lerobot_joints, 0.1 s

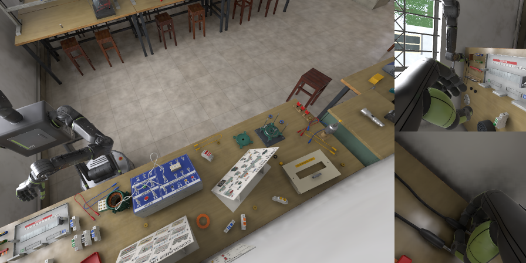R joints 29 53 -22 60 20 -73 79, 466 -647 774, 3 0 -100, 11 -99 0, 0, tips 18 36 105, 19 57 106, 6 44 67, -10 40 59, -21 39 54. L joints 79 30 -46 98 104 -83 -70, 467 27 1148, 47 -35 -81, 59 81 -1, 25, tips 15 -27 124, 21 -67 126, 4 -67 126, -13 -67 121, -27 -69 109. Torso joints 413. Base. Camera 971 684 2018, -48 19 -86, 43 90 -4
{"right_j1.pos": 29.4, "right_j2.pos": 53.1, "right_j3.pos": -22.1, "right_j4.pos": 59.7, "right_j5.pos": 20.4, "right_j6.pos": -73.3, "right_j7.pos": 79.4, "right_grip.pos": 0, "right_thumb_x.pos": 17.7, "right_thumb_y.pos": 35.6, "right_thumb_z.pos": 105.2, "right_index_x.pos": 19.0, "right_index_y.pos": 57.4, "right_index_z.pos": 106.1, "right_middle_x.pos": 6.5, "right_middle_y.pos": 43.7, "right_middle_z.pos": 66.6, "right_ring_x.pos": -9.5, "right_ring_y.pos": 39.7, "right_ring_z.pos": 58.8, "right_little_x.pos": -21.0, "right_little_y.pos": 39.5, "right_little_z.pos": 53.5, "left_j1.pos": 78.8, "left_j2.pos": 29.9, "left_j3.pos": -45.5, "left_j4.pos": 97.7, "left_j5.pos": 104.1, "left_j6.pos": -82.8, "left_j7.pos": -70.4, "left_grip.pos": 26, "left_thumb_x.pos": 15.1, "left_thumb_y.pos": -26.6, "left_thumb_z.pos": 124.4, "left_index_x.pos": 21.3, "left_index_y.pos": -67.0, "left_index_z.pos": 125.8, "left_middle_x.pos": 4.0, "left_middle_y.pos": -67.0, "left_middle_z.pos": 125.5, "left_ring_x.pos": -12.5, "left_ring_y.pos": -67.1, "left_ring_z.pos": 121.3, "left_little_x.pos": -27.2, "left_little_y.pos": -69.2, "left_little_z.pos": 108.7, "t1.pos": 413.2, "forward.pos": 0.0, "left.pos": 0.0, "turn_left.pos": 0.0}

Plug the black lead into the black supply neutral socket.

{"right_j1.pos": 29.6, "right_j2.pos": 54.5, "right_j3.pos": -21.4, "right_j4.pos": 62.7, "right_j5.pos": 21.5, "right_j6.pos": -76.4, "right_j7.pos": 78.6, "right_grip.pos": 0, "right_thumb_x.pos": 18.8, "right_thumb_y.pos": 44.6, "right_thumb_z.pos": 101.1, "right_index_x.pos": 20.0, "right_index_y.pos": 48.2, "right_index_z.pos": 102.7, "right_middle_x.pos": 6.5, "right_middle_y.pos": 43.7, "right_middle_z.pos": 64.5, "right_ring_x.pos": -9.5, "right_ring_y.pos": 40.8, "right_ring_z.pos": 57.2, "right_little_x.pos": -20.9, "right_little_y.pos": 40.4, "right_little_z.pos": 51.9, "left_j1.pos": 78.7, "left_j2.pos": 30.0, "left_j3.pos": -45.5, "left_j4.pos": 97.8, "left_j5.pos": 104.1, "left_j6.pos": -82.8, "left_j7.pos": -70.3, "left_grip.pos": 26, "left_thumb_x.pos": 15.2, "left_thumb_y.pos": -26.4, "left_thumb_z.pos": 124.2, "left_index_x.pos": 21.2, "left_index_y.pos": -67.8, "left_index_z.pos": 125.6, "left_middle_x.pos": 3.9, "left_middle_y.pos": -66.9, "left_middle_z.pos": 125.5, "left_ring_x.pos": -12.6, "left_ring_y.pos": -66.9, "left_ring_z.pos": 121.1, "left_little_x.pos": -27.1, "left_little_y.pos": -69.3, "left_little_z.pos": 108.6, "t1.pos": 413.1, "forward.pos": 0.0, "left.pos": -0.2, "turn_left.pos": 0.0}
